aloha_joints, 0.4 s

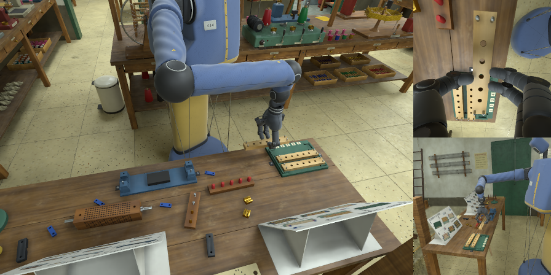R joints 85 32 -96 113 -84 -8 14, 660 -91 130, 1 0 -100, -91 41 -1, 28, tips 0 -27 159, 15 23 161, -15 23 161. Torso joints 763. Base. Camera 1099 -800 880, -57 45 -68, 60 80 2
[1.482, 0.561, -1.670, 1.969, -1.465, -0.139, 0.252, 0.18, 0.000, -0.027, 0.159, 0.015, 0.023, 0.161, -0.015, 0.023, 0.161, 0.763, 0.000, 0.000, 0.000]

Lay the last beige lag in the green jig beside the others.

[1.455, 0.383, -1.665, 1.809, -1.456, -0.153, 0.266, 0.08, 0.000, -0.021, 0.155, 0.015, 0.018, 0.159, -0.015, 0.018, 0.159, 0.763, 0.000, 0.000, 0.000]
